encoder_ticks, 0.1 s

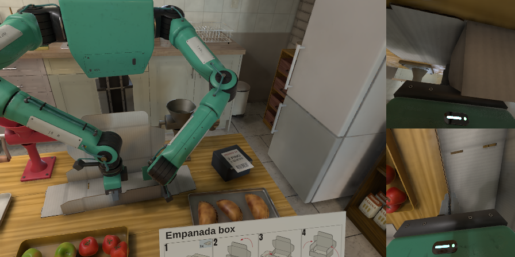R joints 89 21 -122 92 88 -58 -14, 570 -90 49, -1 -1 -100, -100 9 1, 3. L joints 71 15 -107 70 -66 92 47, 479 69 23, -70 7 -71, -10 -100 0, 3. Torso joints 754. Base. Camera 1157 -93 717, -75 34 -57, 37 93 7
3063,2285,658,3091,3052,1386,1894,3,2858,2215,827,2840,1297,3099,2584,3,754,0,0,2048

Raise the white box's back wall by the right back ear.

3057,2281,661,3085,3070,1381,1878,4,2843,2221,815,2858,1277,3067,2596,4,752,0,0,2048
